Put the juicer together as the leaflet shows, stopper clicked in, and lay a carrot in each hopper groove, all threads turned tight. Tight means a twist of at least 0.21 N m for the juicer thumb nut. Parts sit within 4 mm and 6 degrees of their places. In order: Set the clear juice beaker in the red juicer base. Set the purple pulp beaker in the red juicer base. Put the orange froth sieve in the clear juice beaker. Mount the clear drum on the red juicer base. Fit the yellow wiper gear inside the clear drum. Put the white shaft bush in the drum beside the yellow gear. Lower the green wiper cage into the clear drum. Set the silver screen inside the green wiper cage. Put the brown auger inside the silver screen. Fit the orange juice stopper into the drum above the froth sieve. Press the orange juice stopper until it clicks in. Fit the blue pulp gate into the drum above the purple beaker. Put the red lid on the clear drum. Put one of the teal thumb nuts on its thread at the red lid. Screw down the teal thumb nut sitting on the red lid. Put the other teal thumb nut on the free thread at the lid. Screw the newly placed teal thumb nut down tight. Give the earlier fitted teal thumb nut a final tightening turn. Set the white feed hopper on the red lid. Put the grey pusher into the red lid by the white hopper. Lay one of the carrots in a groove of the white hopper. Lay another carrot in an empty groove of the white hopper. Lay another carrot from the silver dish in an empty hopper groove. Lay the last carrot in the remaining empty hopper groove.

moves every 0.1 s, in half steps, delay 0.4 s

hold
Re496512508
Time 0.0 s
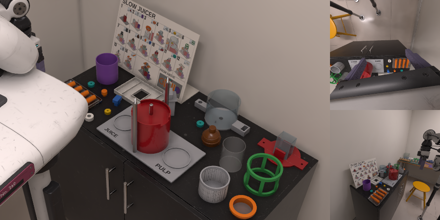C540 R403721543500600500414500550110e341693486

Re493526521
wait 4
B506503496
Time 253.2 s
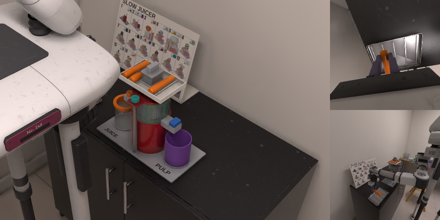C540 R421794638499600500575501433020e372730563

R568428448e514472515
R566430448e514470515
R564428450e518460516
R566432448
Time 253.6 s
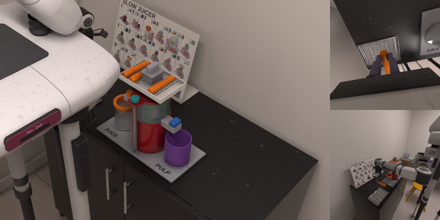C540 R435779627499600500575501433020e372722563

R567430449
R567428449
R566430448
R566430448
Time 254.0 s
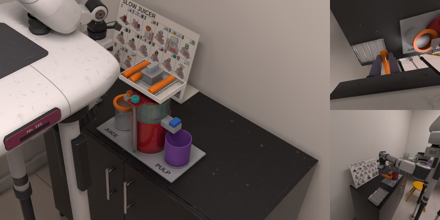C540 R449764617499600500575501433020e375715566

R567430449
R566430448
R566432448
R568434448
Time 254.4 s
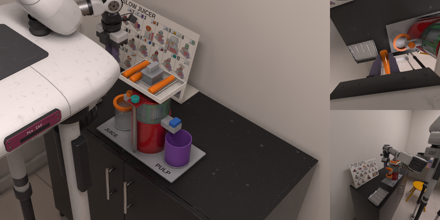C540 R463749606499600500575501434020e382705570

R571438445
R574442442
R576448442e573468526
R578456440500498500500e582484533
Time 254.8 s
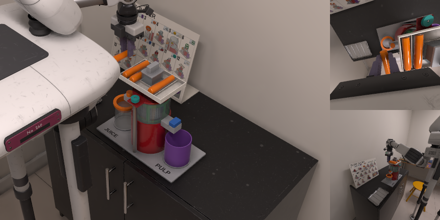C540 R475736596499600500575501434020e392694574

R582476438e585486530
R584496435e590498533
R580522437e586508532
R571548445e579524534
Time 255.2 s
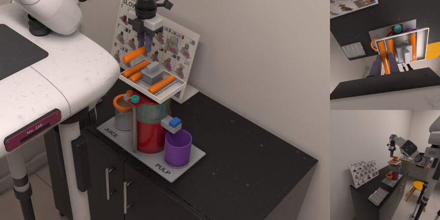C540 R492721583499600500575501434020e405684578

R552562461e561540534
R533566473e540540527
R517560486
R505550494
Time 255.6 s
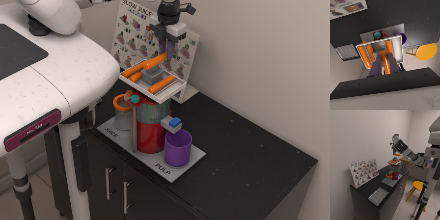C540 R510720570498600500575501434020e424683585

R500530500
hold
R500500500
hold
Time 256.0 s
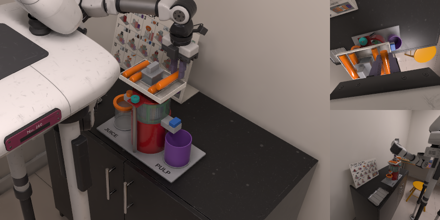C540 R518733564499600500575501434020e434690590

hold
R500500500503500497500
R500502500505500494500
R500502500508500494500
R500504500508502494500
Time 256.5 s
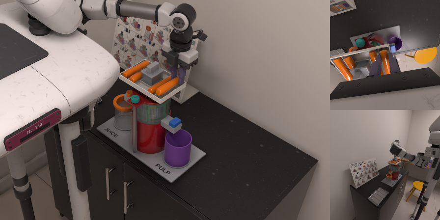C540 R518737563499600500575501434020e434691591

R500508500505502494500
R500512500503500497500
hold
hold
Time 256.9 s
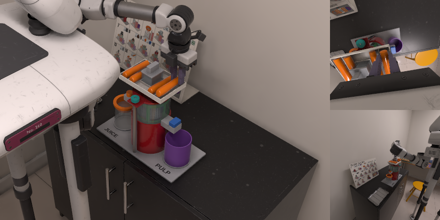C540 R518738563503600504575501434020e432691590

hold
R500500500500500500510
R500500500500500500503
hold
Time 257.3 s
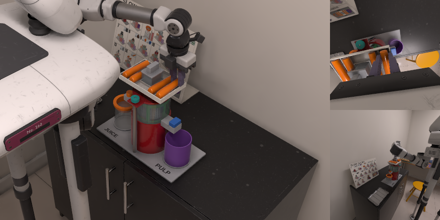C540 R518739563505600506575501434020e431691590

hold
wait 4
R500476500
R500448500
R500428500
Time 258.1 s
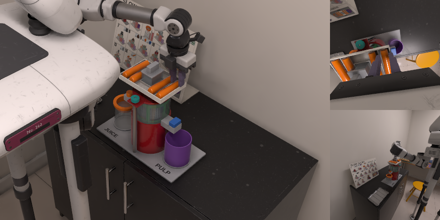C540 R518739563505600506575501434023e431691590

R497422497500500500537
R489420488
R480424477
R477440475
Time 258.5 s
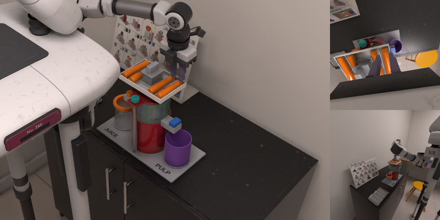C540 R518732563505600506575501434023e431689589

R478458476
R488478487
hold
R500500500
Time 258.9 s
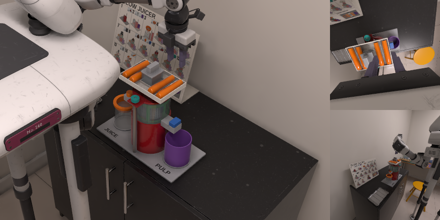C540 R515716560505600506575500434044e431682586

hold
hold
hold
hold
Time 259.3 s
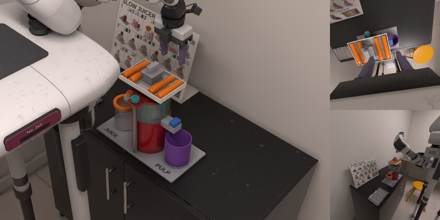C540 R513712558505600506575501434060e429680584

hold
hold
hold
hold
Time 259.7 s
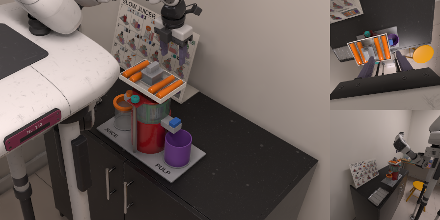C540 R513712558505600506575501434060e429680584

hold
hold
hold
hold
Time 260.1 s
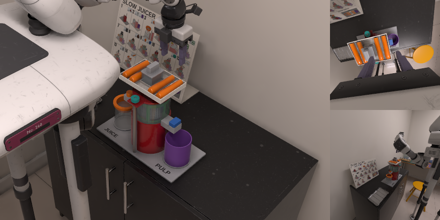C540 R513712558505600506575501434060e429680584

done
